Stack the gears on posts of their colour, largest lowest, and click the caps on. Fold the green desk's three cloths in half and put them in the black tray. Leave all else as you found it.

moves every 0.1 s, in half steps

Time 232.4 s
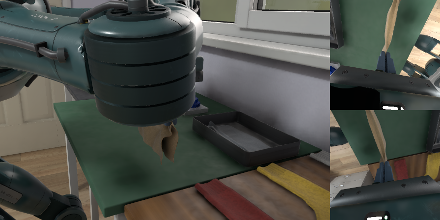C518 R506544384500600500589500545002e499504311 L490544415499600500411499454003e466500486

L500500500
hold
hold
hold
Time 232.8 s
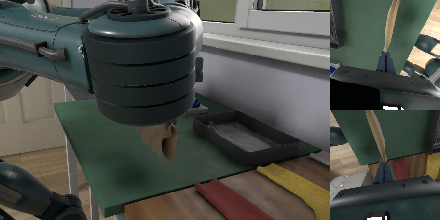C518 R506544384500600500589500545002e499504311 L490544415499600500411499455003e466500486

hold
hold
hold
R504498501 L503500503501500499500
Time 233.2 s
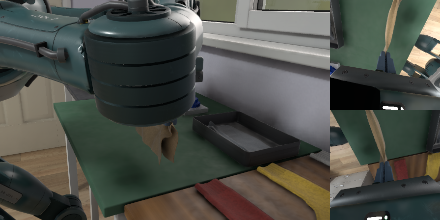C518 R506544384500600500589500545002e499504311 L490544415499600500411499455003e466500486

R509498505 L509500505
R515498508503500497500e503494506 L516498509501500496500
R519498512503502494500e505494507 L520496513503500494500
R526496516504502493500e506496508 L526496516504500493500
